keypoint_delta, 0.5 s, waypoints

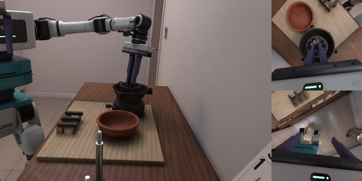R -488 138 707, 0 100 0, -56 0 -83, 128. L -4 265 901, -13 97 -20, -82 0 57, 15. Base. Camera 436, 2 32 95, 100 -7 0

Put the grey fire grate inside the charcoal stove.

R500500500 L501554499511501493486501509 B500500500
